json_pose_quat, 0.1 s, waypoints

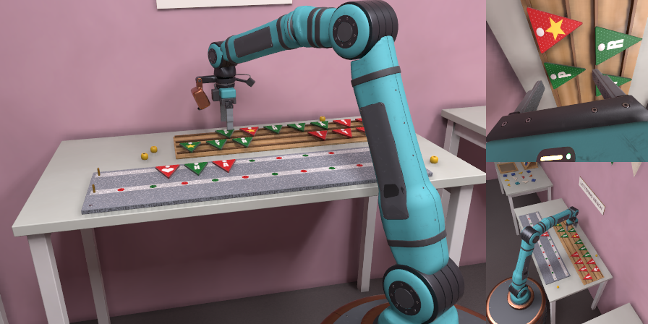R 798 187 59, 0 0 -100, -99 17 0, 93. Camera -554 694 499, 86 -36 -38, -39 -92 -3
{"arm": {"position": [0.798, 0.187, 0.059], "rotation": [0.001, 0.644, -0.765, -0.002], "gripper": 0.093}}

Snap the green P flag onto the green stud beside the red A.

{"arm": {"position": [0.798, 0.187, 0.044], "rotation": [0.000, 0.642, -0.767, 0.001]}}
